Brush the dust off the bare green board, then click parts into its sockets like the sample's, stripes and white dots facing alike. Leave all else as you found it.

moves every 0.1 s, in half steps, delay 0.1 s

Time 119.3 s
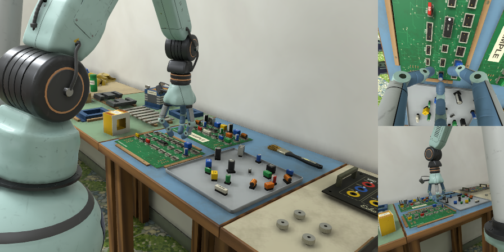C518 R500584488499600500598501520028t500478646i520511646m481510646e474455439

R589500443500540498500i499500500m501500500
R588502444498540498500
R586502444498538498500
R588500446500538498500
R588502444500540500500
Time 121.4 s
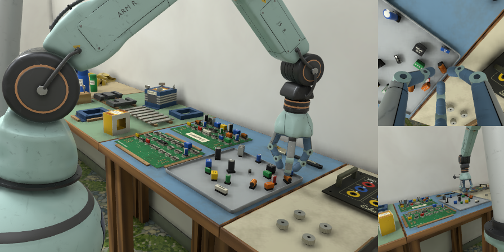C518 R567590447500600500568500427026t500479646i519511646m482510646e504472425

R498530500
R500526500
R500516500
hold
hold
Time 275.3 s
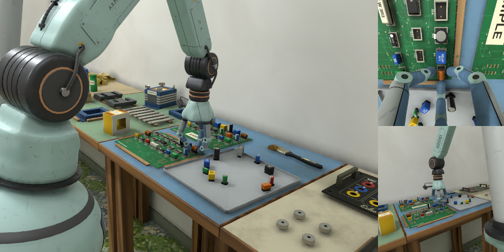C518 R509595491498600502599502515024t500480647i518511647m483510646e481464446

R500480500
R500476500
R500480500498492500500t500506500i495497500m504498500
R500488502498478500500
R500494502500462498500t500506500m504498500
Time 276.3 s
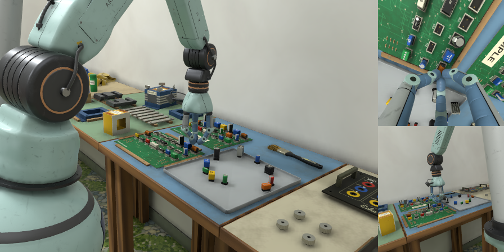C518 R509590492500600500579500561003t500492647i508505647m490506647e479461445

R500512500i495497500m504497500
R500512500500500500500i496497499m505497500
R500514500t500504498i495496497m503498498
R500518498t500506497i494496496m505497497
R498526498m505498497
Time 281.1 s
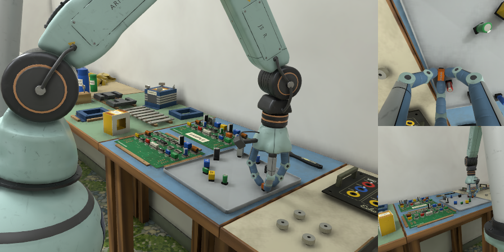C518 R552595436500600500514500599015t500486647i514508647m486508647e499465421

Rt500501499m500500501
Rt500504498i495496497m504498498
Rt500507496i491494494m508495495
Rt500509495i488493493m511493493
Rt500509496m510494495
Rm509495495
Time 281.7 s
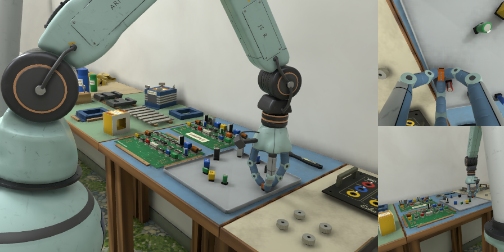C518 R552595436500600500514500599012t500487646i512508646m487507646e499465421

Ri490493495
hold
hold
R500498500
R500494500
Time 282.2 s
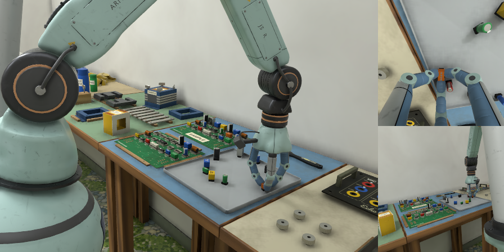C518 R551595436500600500514500599012t500487646i513508646m487508646e499465421

R500484500
R498472500
R495456507500494500500
R486448515500486500500
R469456534500468500500
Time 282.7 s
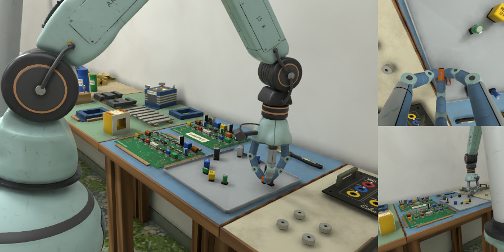C518 R551588437500600500511500599012t500487646i513508646m487508645e494460420

R452472551500452500500
R442486561500444500500
R438496564500440502500
R437498566498436502500
R437500566498436502500
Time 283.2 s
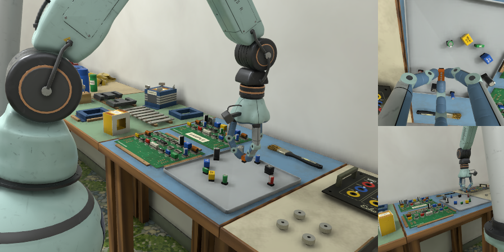C518 R536582452500600500463500593012t500487646i513508646m487508645e484455425

R439500566500436500500
R437500566500438500500
R437500568500438502500
R439502566500438502500
R439500566500438502500
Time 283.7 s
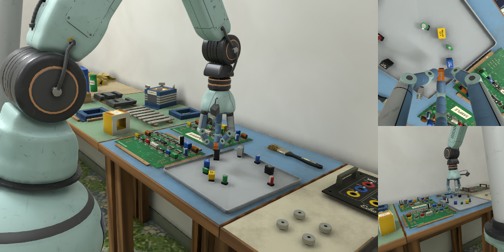C518 R519582470501600499417501556012t500487646i513508646m487508645e478454432

R437500566500438500500
R438502564500438500500
R440504561500440502500
R445508558500446502500
R452516549500454500500
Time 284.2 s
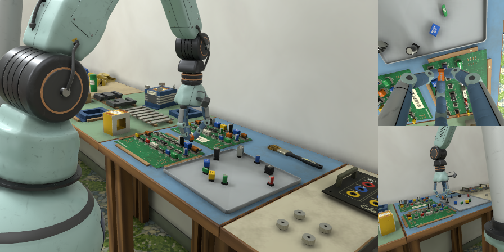C518 R502583487501600498400501501012t500487646i513508646m487508645e472455440

R467530532500470500500
R487540517500486500500
R497540505i490492494m508494496
R498532500502498502500
R500518500
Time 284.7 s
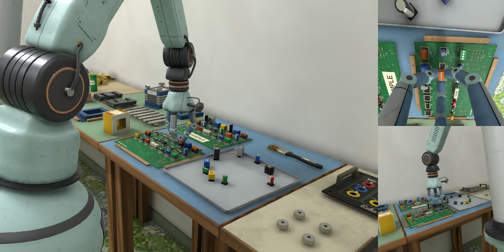C518 R496592493502600498402502481012t500487646i513507646m487507646e474460447

R500506500
hold
hold
R500504498500502498500
R497508496498502498500
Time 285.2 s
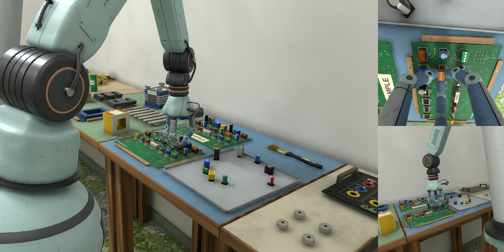C518 R496593493502600499402502481012t500487646i513507646m487507646e474461448

R498508498
R500506500
R500506500
R500506500
hold
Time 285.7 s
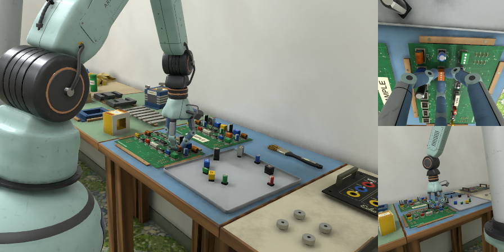C518 R495595493502600498402502481012t500487646i513507646m487507646e474462449

hold
Rt500507497i492494496m506496497
Rt500502499i497498499m502499499
Rt500499500i501501500m499501500
Rt500497500i503502500m497502500
Rt500496500i504502500m496502500
hold
Rt500497500m499500500
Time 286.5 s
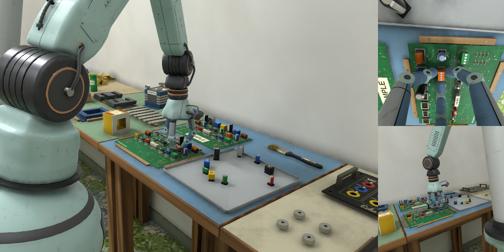C518 R495596493502600498402502481022t500482647i517510647m483510646e474462449

Rt500498500m500500501
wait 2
R500498500m500501500
R500490500
R500484500
R500480500m499500500
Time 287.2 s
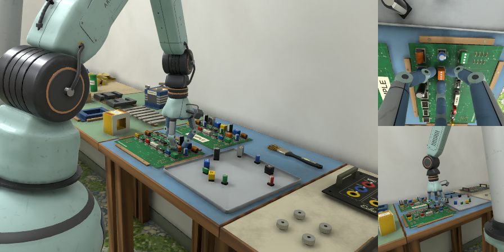C518 R495594493502600498402502481023t500480647i517510647m483510647e474461448

R500480500500498500500t500505500i495497500m504497500
R500486500500486500500
R500492500502472502500t500505500i495497500
R502496498503456504500t500505500i495497500m505497500
R502500498503446504500t500505500i495497500m505497500
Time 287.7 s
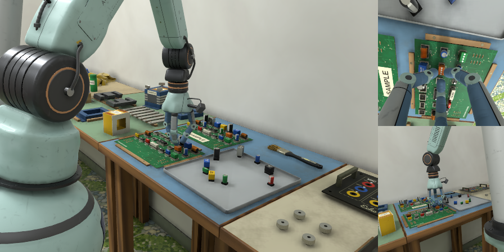C518 R495590493501600500407501462012t500486647i512507647m487507647e473459446

R502500498502450502500t500505500i495497500m505497500
R502502498500464502500t500505500i495497500m505497500
R500506498500480502500t500505500i495497500m505497500
R500510500t500502499i498499499m502499499
R500512500t500505497i493496496m506497496
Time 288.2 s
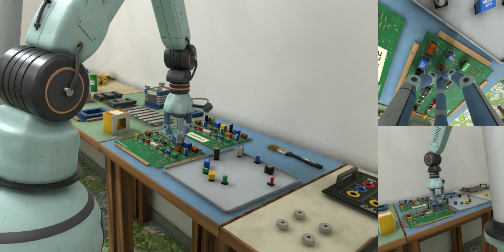C518 R496591492500600501422500438000t500492647i507504648m493504648e474459446

R500514500t500505497i493496496m506496496
R500516500t500505498
R500520502
R500528502
R500534502
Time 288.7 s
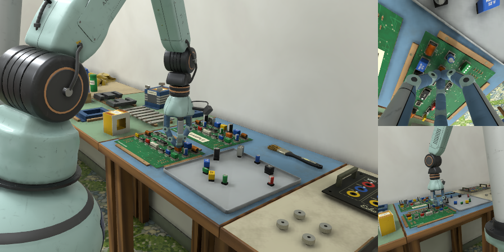C518 R496593492500600501422501438000t500492647i506503646m493503646e474460447

R500536502m506497498
R500538502t500512494i486492493m514493493
Rt500526483i469483475m531483475
R501538504t500537469i458477452m542477453
Rt500538467i458476449m542476450
hold
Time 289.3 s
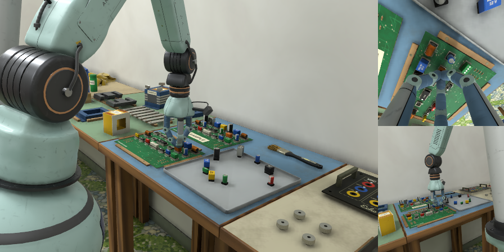C518 R496593492500600501422501438000t500494646i504503645m495503644e475460447

R498534500t500536468i459476451m541477452
R498522500t500528478i466480467m533481467
R498506500t500509493i487492491m513493491
R498484500t500494500i505503501m495503501
R504460499500502500500t500492501i508505502m493505502
R521452494500512500500t500491501i509506502m491506502
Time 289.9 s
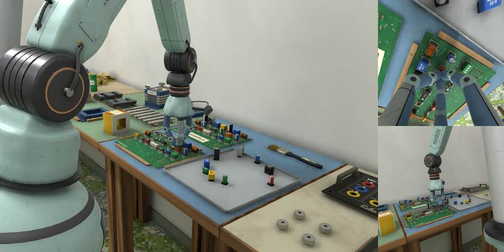C518 R496591492500600501422500438001t500491646i507503645m493503645e473458445

R542462486500524500500
R568478480500538500500
R587490474500550500500i502501500
R597496473500554500500
R600498470498556500500
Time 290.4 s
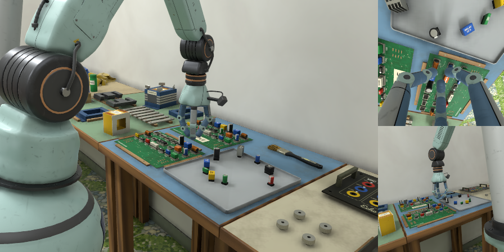C518 R512583488500600501406500466018t500483647i515509647m485509647e479458439

R600500470498558498500
R600502470500556498500
R598502470500554498500
R596504471500554498500
R587512474500550500500
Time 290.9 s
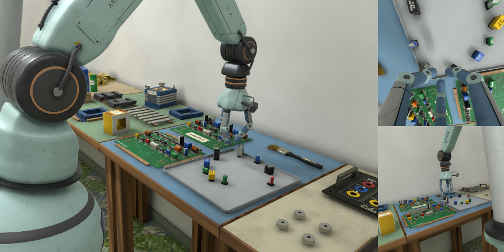C518 R540583480500600501402500519019t500483647i515509647m485509647e491465437

R571518479500540500500
R546524486500526498500
R523524492500514498500
R510516498
hold
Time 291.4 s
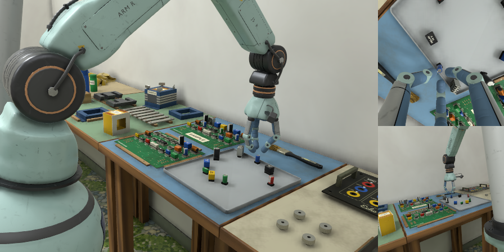C518 R554589476500600501411500545019t500483647i515509647m485509647e498472438

hold
hold
R498508500
R496518501500498498500
R498522500
R500520500
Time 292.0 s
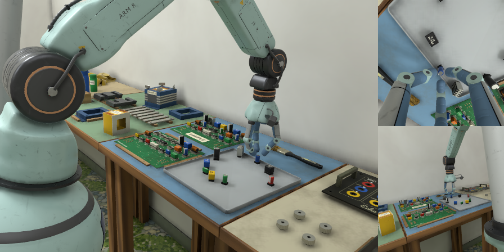C518 R553591476501600500410501544019t500483647i515509647m485509647e499473439

R500512500
hold
hold
Rt500505500i495497500m505497500
hold
Rt500505500i495497500m505497500
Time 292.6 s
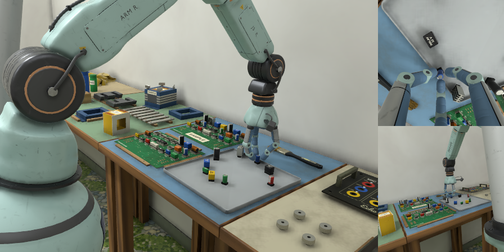C518 R553594476501600501410501544014t500485647i513508647m487508647e499474439

Rt500505500i495497500m506497500
Rt500502499i496498498m504498498
Rt500505497i492496495m508495495
R500502500t500508495i488493492m512493492
Rt500509495
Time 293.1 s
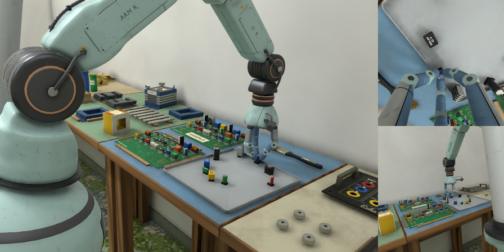C518 R553593476501600501410501544008t500488647i511506647m489506647e499474439

hold
Rt500508496
Rm511495493
hold
hold
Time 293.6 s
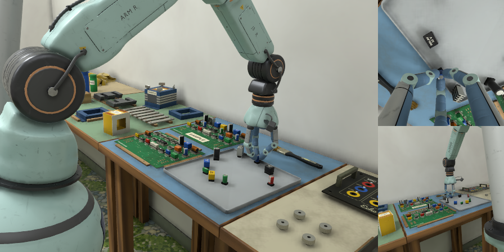C518 R553594476501600501410501544007t500488646i510506647m490505647e499474439

R500498500
R500494500
R500482500
R498468502500504500500
R487452508500516500500
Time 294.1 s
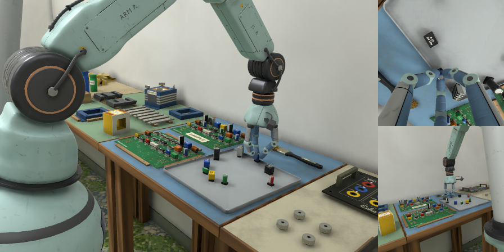C518 R553591476501600501410501544007t500488646i510506647m490506646e498472438

R474448515498530500500
R459458521500546500500
R448476528500558502500
R443490533500562502500
R443498533500566502500
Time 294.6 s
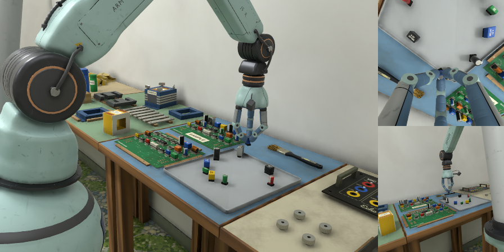C518 R543581481501600500434500575007t500488646i510506647m490506646e489464438

R441502533500568502500
R441500533502568502500
R441500533502568500500
R441500533500568502500
R441500533502568502500
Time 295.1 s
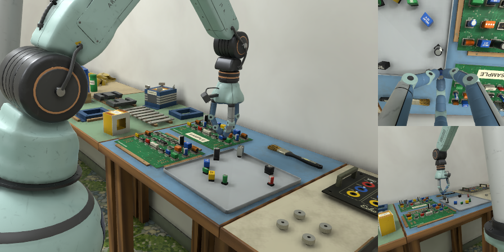C518 R527581490500600501493499600007t500488646i510506647m490506646e482461441

R441500533502568500500
R440500531502568502500
R441500533502568502500
R441500533502568502500
R439500533502570500500
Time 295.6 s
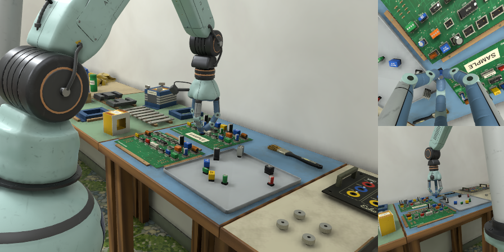C518 R510581499501600502553498585007t500488646i510506647m490506646e476459444

R441500533500568500500
R441500533502568502500
R441500533502568502500m510495495
R441500533502568500500
R441500533502568500500
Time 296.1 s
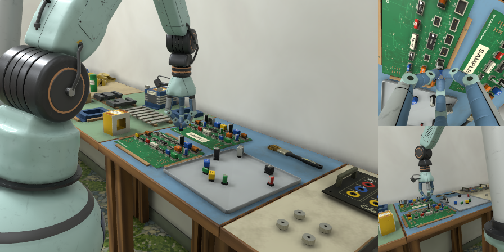C518 R494581508502600503594497535007t500488646i510506647m490506646e469459449

R441502533502568500500
R443506533502566500500
R446512530502562500500
R458526524500550500500
R467540518500540500500
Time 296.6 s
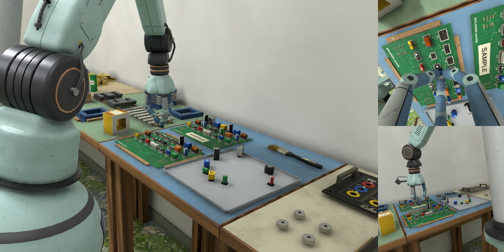C518 R478583516504600502597496476008t500488646i510506647m489506647e463461455

R481544509502524502500
R494536503
R500520500
R500506500500500500500
hold
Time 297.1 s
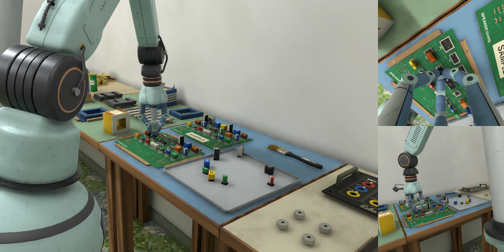C518 R475591518504600502593497462008t500488646i510506647m489506647e464465459

hold
R500504498502498502500
R502506498
R502506498502500502500
R500508498
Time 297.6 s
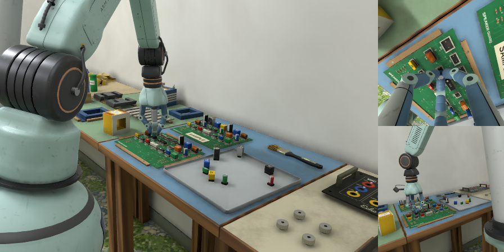C518 R475592518503600503593499463008t500488646i510506647m489506647e464465459

R500508500
R500506500
hold
hold
Rt500506497i492494495m508497496
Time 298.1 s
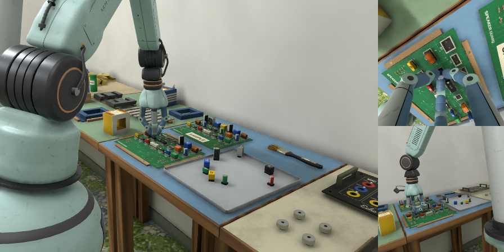C518 R475594518503600504593499463007t500488646i510506647m489506647e464466460

Rt500502499i497498499m503499499
Rt500499500i501501500m499501500
Rt500497500i503502500m497502500
Rt500496500i503502500m496502500
hold
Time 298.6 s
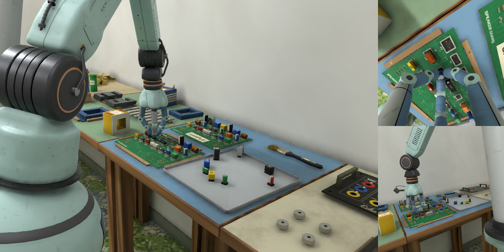C518 R475594518503600504593499463014t500485646i513507647m487507647e464466460

Ri502501500
Rt500499500m499501500
Rt500499500
hold
R500498500
R500490500
R500482500
R500478500
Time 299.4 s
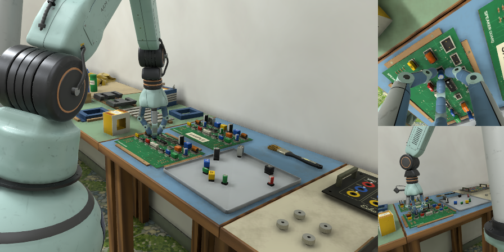C518 R475592518503600504593499463018t500483646i515509647m485509647e464464459

R500480500t500504500i495497500m505497500
R500486500
R500492502498500500500t500505500i495497500m505497500
R500498502496500503500t500505500i495497499m505497499
R502500500497498505500t500504500i495497499m505497499
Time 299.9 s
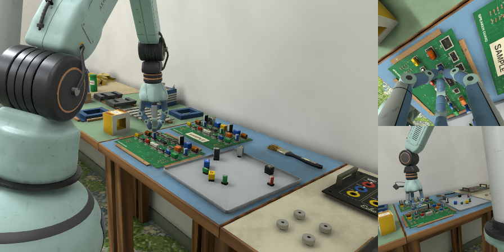C518 R475588518502600503593499463008t500488646i510506647m490506647e464463458

Rt500505500i495497500m505497500
R500500500498500502500t500505500i496498500m504498500
R500506500t500505500m504498500
R500510500t500503498i495497497m505497497
R500512500t500505497i493496496m507496496
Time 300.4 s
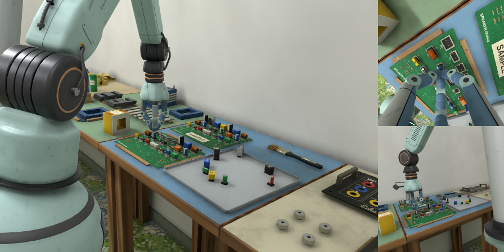C518 R475589518500600501593501464000t500492648i507504648m493504648e464464458

R500514500m507496496
R500516500i493496497
R500518500t500505498
R498524500t500508496i489494494m511494494
R498530500t500509495i488493493m512494493
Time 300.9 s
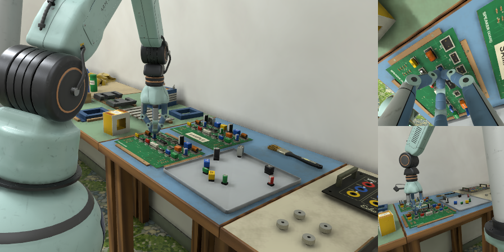C518 R475591518500600502593501463000t500492647i506503647m494503647e465465460

R498532500t500510495i487493492m513493492
R498534500t500511495i486492492m515493492
Rt500511494i485492491m516492491
R498536500t500512494i484491491m517491491
Rt500513493i483490489m518491489
Ri482490489m519490489
R498532500t500514493
R498522500t500509495i487493492m514493492
R498506498t500500498i498499497m503499497
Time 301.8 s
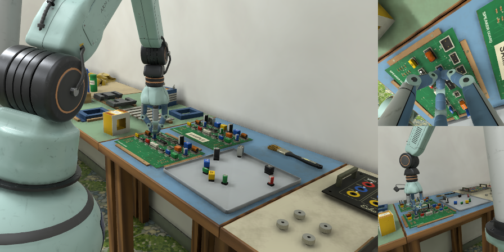C518 R476591518500600502593500463000t500493646i506503647m493503647e465466460

R503484491498504500500t500494500i505503500m496503500
R511464480500512500500i505503500m495503500
R529460456500526500500t500492501i508505501m492505501
R543472433500538500500
R553486421500546500500t500496500
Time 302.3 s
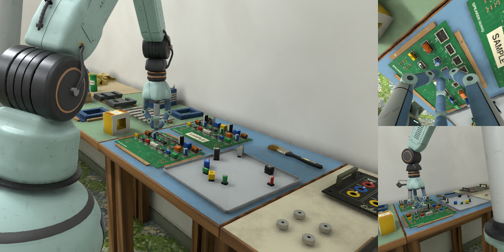C518 R480585511500600501587500451013t500485647i512507647m488507647e466459451

R556494417500550500500
R556498413498550500500
R558500413498552500500
R558500413498552500500
R558500415498550500500
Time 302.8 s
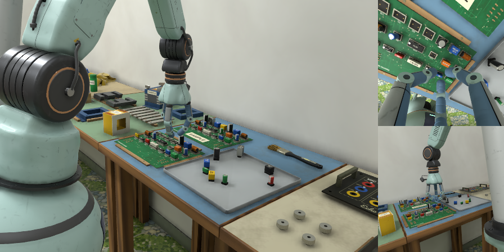C518 R495584488500600501554501416019t500483646i515509647m485509647e471453438

R558500415500550498500
R556502415500550498500
R556502413498550500500
R556500415498550500500
R556500417498548498500
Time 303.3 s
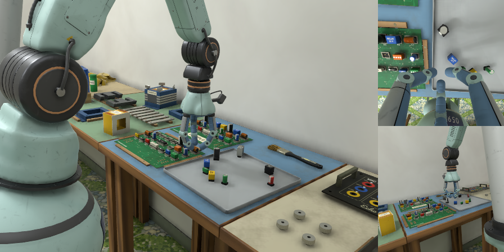C518 R512584464500600501509501400019t500483646i515509647m485509647e476451427

R554504417498548498500
R549510424498544500500
R541516436498536500500
R529520458498524498500
R516522477500514498500
